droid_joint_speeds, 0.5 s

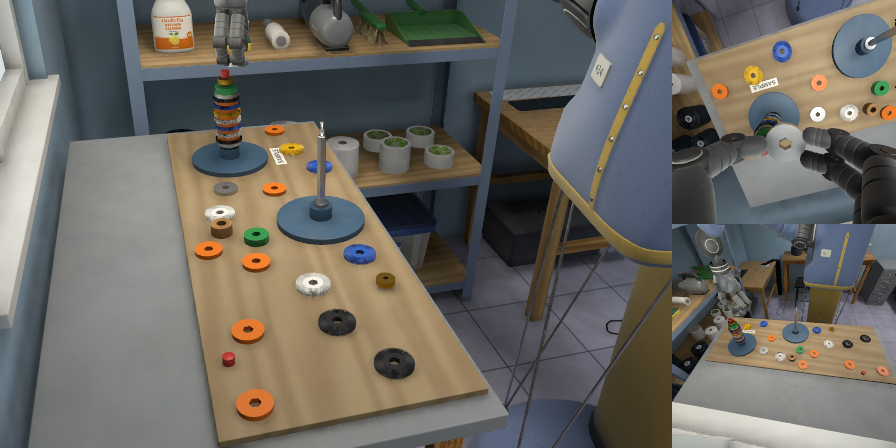R joints 131 46 -127 101 -79 25 59, 765 -383 255, 1 0 -100, 19 98 0, 39, tips 0 -31 159, 15 30 160, -15 31 161. Torso joints 625. Base. Camera 732 974 668, -11 -85 -51, -99 12 2

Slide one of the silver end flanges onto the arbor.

[0.08, -0.13, 0.04, 0.42, 0.20, 0.04, 0.27, 0.84, 0.000, 0.000, 0.000, 0.000, 0.000, 0.000, 0.000, 0.000, 0.000, -0.001, 0.000, 0.000, 0.000]
